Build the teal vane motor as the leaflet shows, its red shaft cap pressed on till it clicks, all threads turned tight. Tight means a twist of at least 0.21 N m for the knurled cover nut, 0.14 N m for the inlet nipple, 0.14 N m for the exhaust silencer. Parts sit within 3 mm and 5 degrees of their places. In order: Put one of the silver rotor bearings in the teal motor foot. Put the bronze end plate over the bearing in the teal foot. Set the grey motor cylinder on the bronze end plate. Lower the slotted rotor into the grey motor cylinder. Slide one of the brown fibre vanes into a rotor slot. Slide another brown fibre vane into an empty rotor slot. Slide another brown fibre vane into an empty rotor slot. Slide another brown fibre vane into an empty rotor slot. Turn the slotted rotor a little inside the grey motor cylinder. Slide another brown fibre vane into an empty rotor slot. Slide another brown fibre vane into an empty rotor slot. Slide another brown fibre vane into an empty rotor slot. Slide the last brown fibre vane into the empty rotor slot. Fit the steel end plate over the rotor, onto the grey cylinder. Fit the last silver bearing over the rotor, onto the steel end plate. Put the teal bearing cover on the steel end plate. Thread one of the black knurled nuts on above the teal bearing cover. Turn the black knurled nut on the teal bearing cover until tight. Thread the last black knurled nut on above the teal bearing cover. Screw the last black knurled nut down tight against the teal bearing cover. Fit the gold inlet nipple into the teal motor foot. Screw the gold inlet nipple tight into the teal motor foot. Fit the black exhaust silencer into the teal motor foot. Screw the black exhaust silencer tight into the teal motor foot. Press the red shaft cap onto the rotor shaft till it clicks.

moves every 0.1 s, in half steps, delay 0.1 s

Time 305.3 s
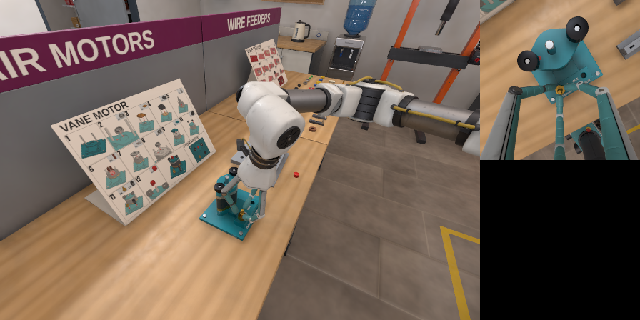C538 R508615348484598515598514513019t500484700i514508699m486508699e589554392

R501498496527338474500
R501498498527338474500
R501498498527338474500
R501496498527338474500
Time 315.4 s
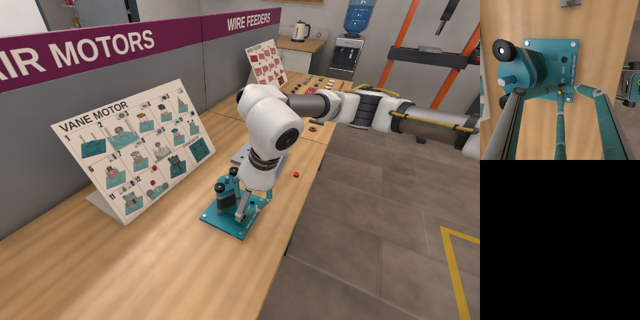C538 R508616348484598515547521414006t500491699i508506698m493506698e589559391

R501496498476658525500i490494496m508490496
R501496498477650526500
R501496498482610519500
R501498498491564512500t500507498i493500499m504493498
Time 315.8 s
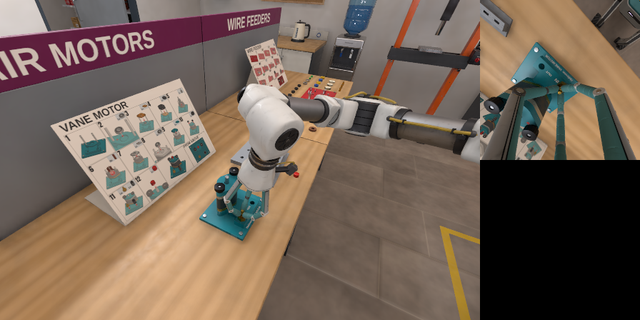C538 R508616348484598515465509407005t500491699i509504697m493506698e589564390

Rt500507497i491502499m503492498
Rm503490497
Rt500508497i489502498m505489496
Rt500509496i488502497m507488495
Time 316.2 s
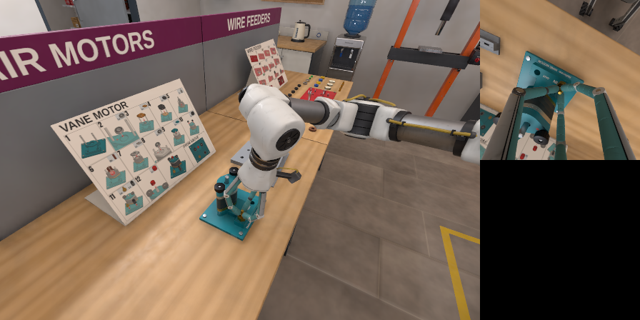C538 R508616348484597515448505415006t500491699i509503698m493506699e589566390

R498498499500500500500t500508497i491500498m506491496
Rt500502499i497500499m502497499
Rt500499500i501500500m500501500
R501498498t500499500i501501500m498501500
Rt500498500i501502500
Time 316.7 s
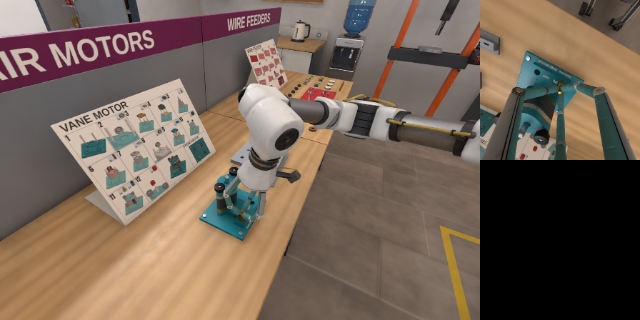C538 R508616348484598515448505415008t500490699i510503697m492507699e589566389

Rt500498500i502502501m497501500
Rt500494500i505504501m494503500
Rt500490500i510508501m491504500
Ri509507501
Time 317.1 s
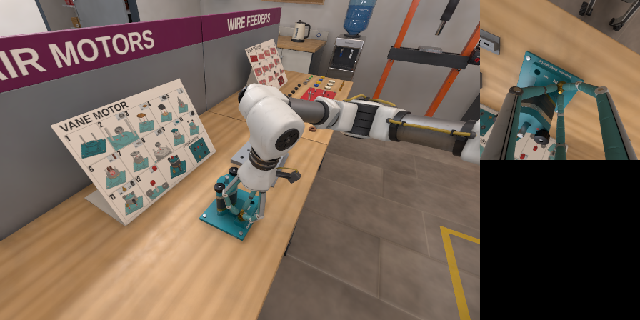C538 R508616348484597515448505415018t500485699i514506698m487509699e589566390

Rt500495501i503503501m495501501
R501498498501494498500
R501498498502460490500
R498498499503422480500
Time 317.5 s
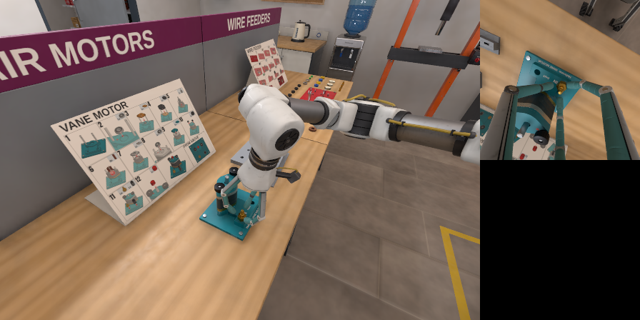C538 R508616348484598515449505414032t500478700i520511699m481511700e589566390

R497498501503390475500
R496498500501382475500
R498504499499410480500
R501510498500446489500
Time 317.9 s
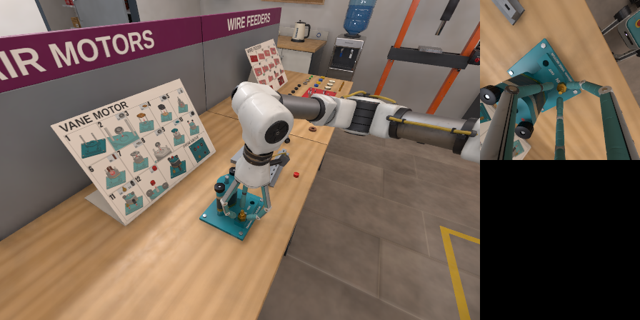C538 R508617348490599509502509400032t500478700i520511700m481511700e588563390

R501516498
R501516498t500503500i497499500m503498500
R501510498t500506500i495498500m505497500
Rm505497500
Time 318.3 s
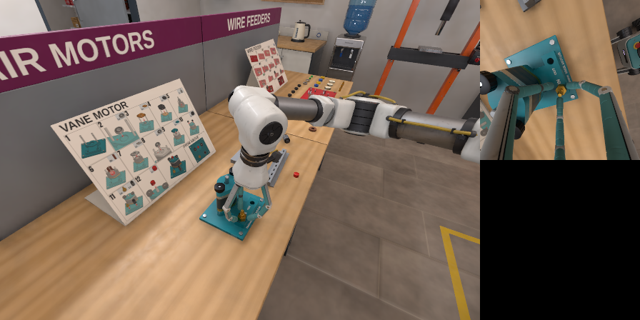C538 R508619348492599508518509402028t500480700i518510700m482510700e588563390

Rt500505500i496497500m505498500
Rt500503499i496498499m504498499
Rt500508497i488493496m512494495
Ri488493495
Rt500507497i488493495m512494495
R501498498500504500500
R501498498499518502500t500508497i487493495m513493495
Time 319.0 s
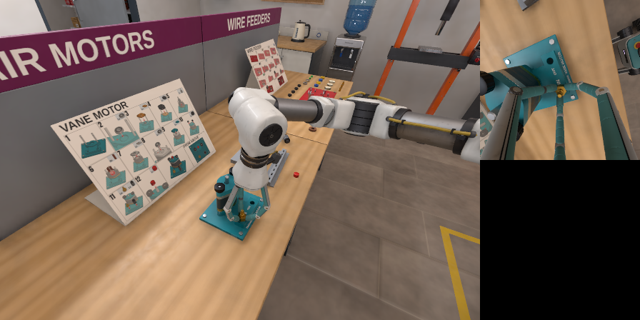C538 R508620348492599508518509402017t500487698i514508699m487507699e588564390

R501496498497532501500t500510497i484491494m515491494
R501496498497546503500t500511496i482491493m516490493
R501496498497552503500
R503496497496554505500t500512496i480492492m516488492e504502501
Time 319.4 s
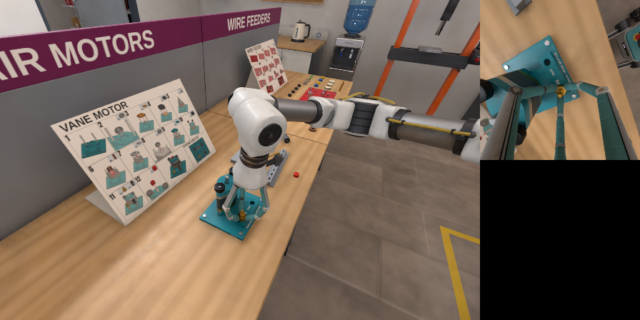C538 R508620348492599507505508400017t500487698i515507699m488508699e588564389

R503496497496554505500t500514495i476491491m518485491
R503496497496554505500t500516494i472491489m521483490
R503496497496556505500t500517493i471491488m522481489
R501496496496556505500i470492488m521480489
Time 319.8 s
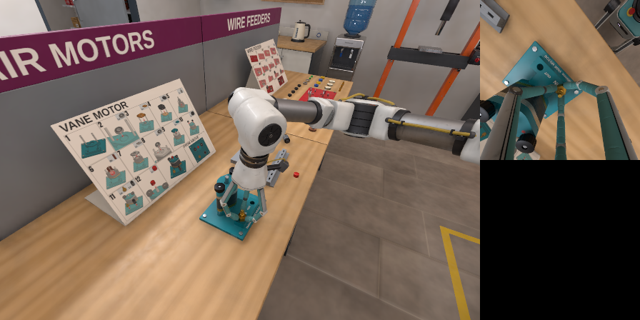C538 R508620348492599507476505403016t500487698i516505699m489509699e588565389

R501496496496554505500t500517494i470493488m519479489
R501496496497538503500i468494488m519478489
hold
R502496494500510500500t500518493i466496487m518476488
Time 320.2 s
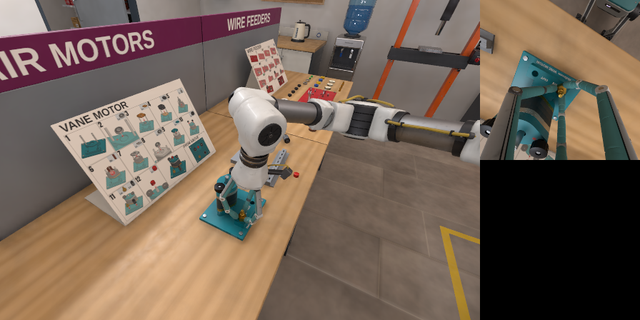C538 R508620349492599508450502413016t500487698i517504699m491510698e588566389

Ri466497488m517476489
hold
Ri466498487m517475488
Rt500513496i477493492m513481492
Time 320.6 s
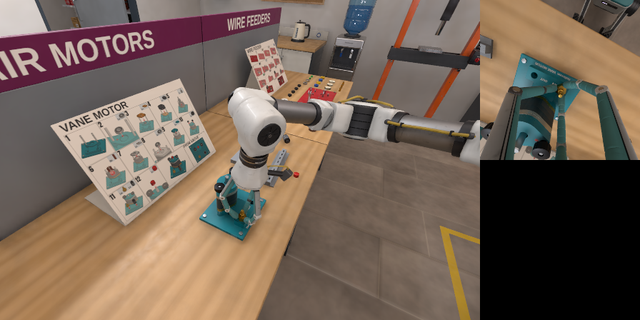C538 R508620349492599508447502415016t500487698i516504699m490510699e587566389

Rt500505499i491499498m505493498
Rt500499500i501500500m500501500
Ri501501500m499501500
Rt500499500i501501500m498501500
Rt500498500i501502500
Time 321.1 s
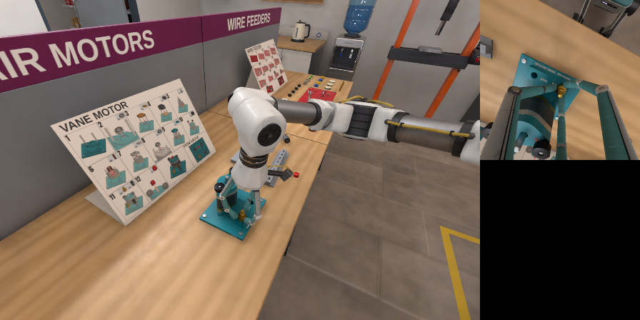C538 R508620348492599508446502416021t500485698i519504699m489511699e587566389

Rt500496500i503503500m495502500
Rt500494500i502504500m494501500
R501498498t500495501i500504500m494500500
Ri499503500
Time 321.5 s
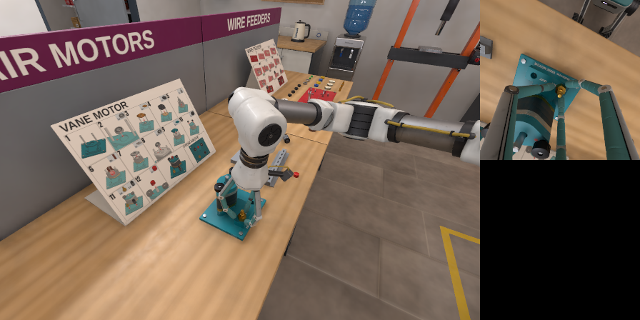C538 R508620348492599508446502416030t500479698i521508699m483512699e587566389

R501492498i499502500m498499500
R503466499
R501434498e496458509
R501404496e493428512
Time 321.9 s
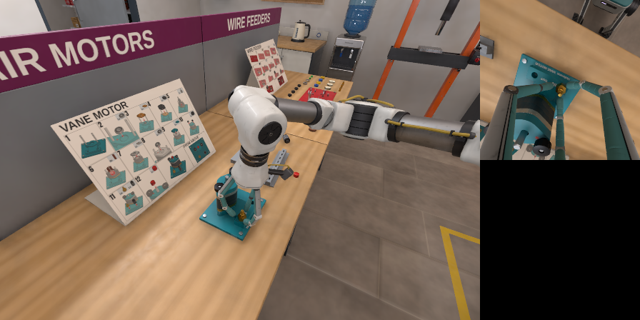C538 R508618348492599508446502416032t500477699i519511699m481511699e587566389

R504392501500498500500t500497500i503502500m497502500e494408515
R512402519501486498500t500496500e511412521
R522420545501468496500i503502500e535420531
R539444583502440494500e567440543
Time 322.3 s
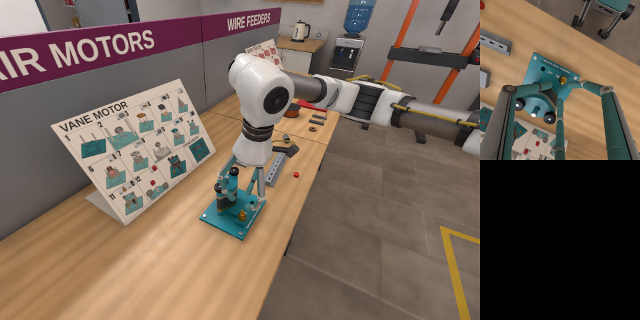C538 R509603350492599508449503414038t500474699i522513699m478513699e586554391

R554462617505412491500m499500500
R566478641506386489500
R570488649507370488500
R567492645507358488500
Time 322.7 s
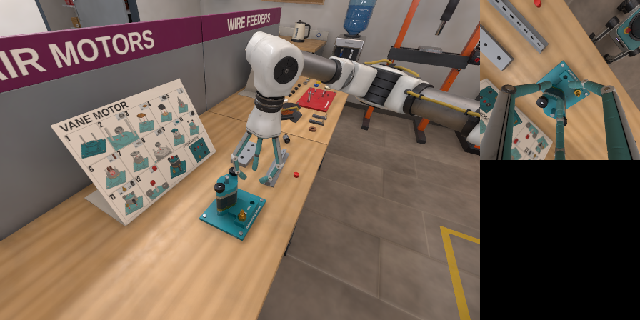C538 R517597368493600506494506400040t500473699i523513699m477513699e598546398

R564496636507350488500
R559500625506346489500
R557502620506346489500
R555504615505346491500
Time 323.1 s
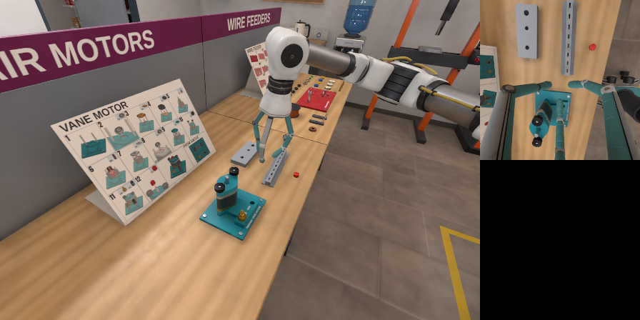C538 R526597390495600504568507427040t500473699i523513699m477513699e614545403

R554504612505346491500
R552508612505344491500
R553510614503344493500e549496506
R554512617503346493500e545494504
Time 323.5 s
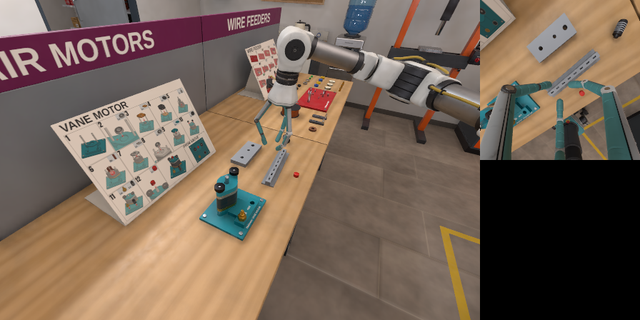C538 R535598408496600503600503501040t500473699i523513699m477513699e623545405

R555514619502350494500e537496503
R559518625502354494500e533498502
R562522630501356496500
R564532636500364496500
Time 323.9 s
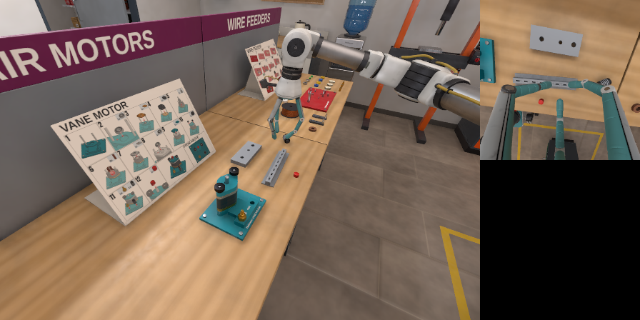C538 R543601427498600501568500573040t500473699i523513699m477513699e630544406

R564538636499374497500
R557544620501396498500
R547544595501418498500
R530550561503446499500
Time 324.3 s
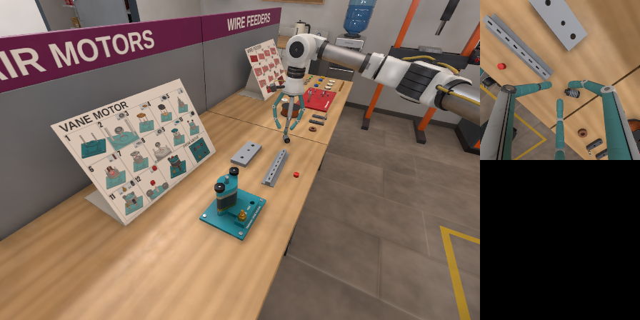C538 R553607448499600499510501600040t500473699i523513699m477513699e631544406

R518554532503470499500
R508544512
R504526501
R503508497502498501500
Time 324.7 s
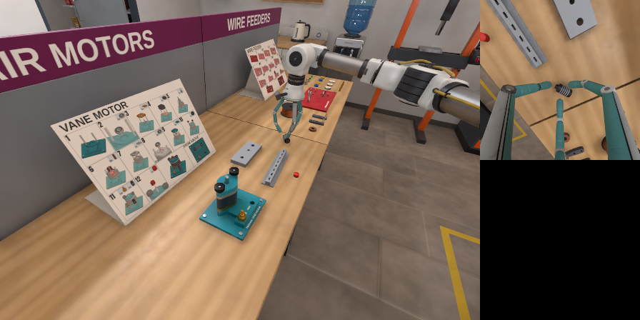C538 R556616454500600500492500600040t500473699i523513699m477513699e631546406

hold
hold
hold
R510502497
R518508498
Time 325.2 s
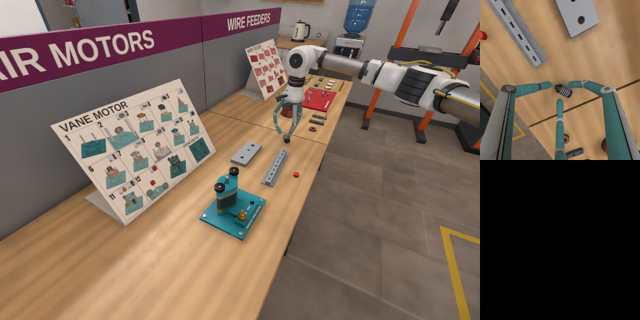C538 R556616454500600500491500600040t500473699i523513699m477513699e632547406

R519508496
hold
R506510496
R503520497
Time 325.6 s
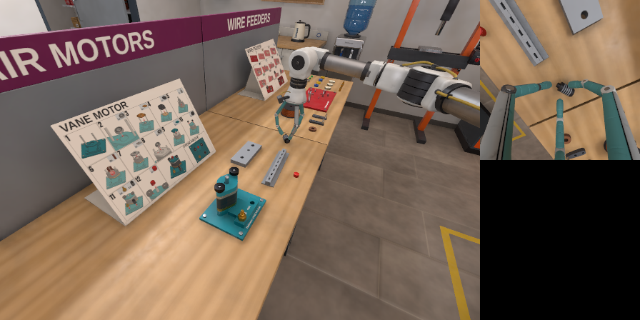C538 R558618455500600500491500600040t500473699i523513699m477513699e634547406

R503528499
R501532498
R501528496
R501522496
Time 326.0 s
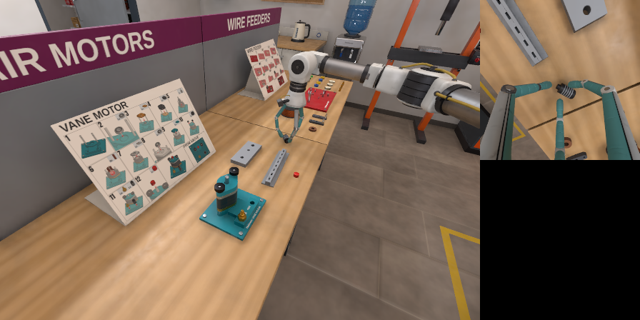C538 R558622455500600500491500600040t500473699i523513699m477513699e634549406

R501512496
hold
hold
Rt500502500i498499500m502499500
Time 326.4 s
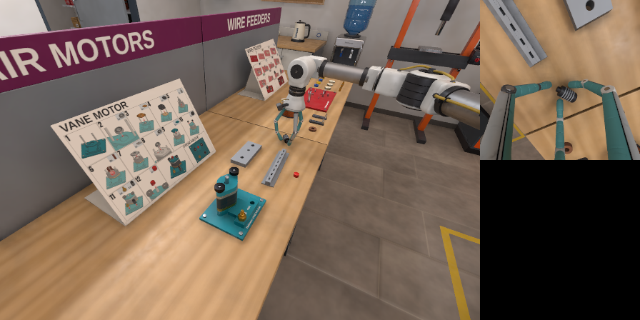C538 R558625455500600500491500600040t500473699i523513699m477513699e634550406

R501498496t500508500i493496500m507496500
Rt500501500i499499500m501499500
Rt500504499i495497499m505497499
R501498498t500502500i498499500m502499500
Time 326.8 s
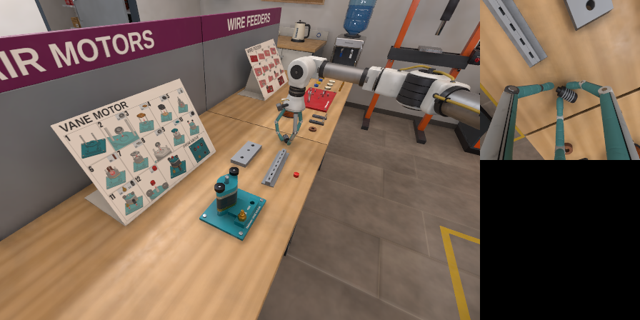C538 R558625455500600500491500600030t500479699i519511699m481511699e634550406

Rt500504500i496498500m504498500
Rt500503501i501501501m499501501
Rt500499500i499500500m501500500
Rt500502499i495498498m505498498
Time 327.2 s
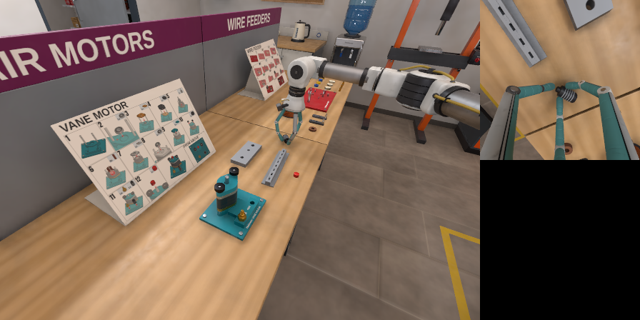C538 R558625455500600500491500600027t500482699i518510700m482510700e634550406

hold
Rt500503500i494497499m506497499
Rt500502500m505498499
hold
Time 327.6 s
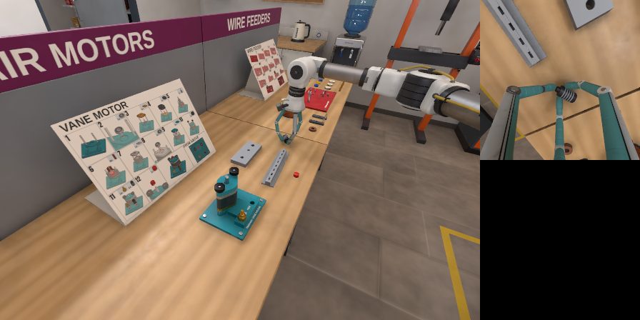C538 R558625455500600500491500600024t500484699i517508699m483508699e634550406

hold
hold
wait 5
R501468496
R498440493
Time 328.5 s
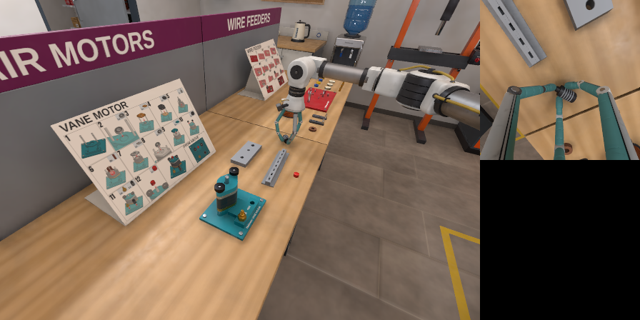C538 R558625455500600500491500600023t500484699i517508700m483508699e634550406

R491412477500496500500
R480400456500488500500
R465400424500480500500
R451404398500474500500
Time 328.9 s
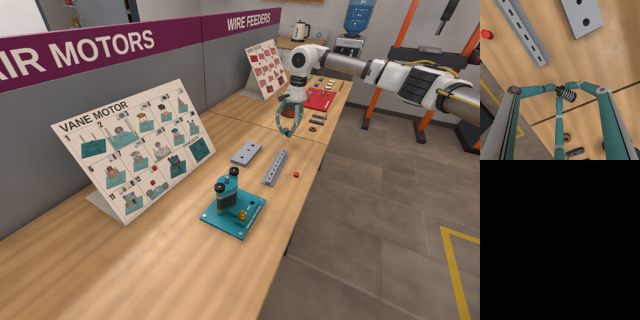C538 R556613451500600500488500599023t500484699i517508700m483508699e634547406

R439414378500468500500
R435424368498464499500e464480499
R430434362498460499500
R430444358498456499500
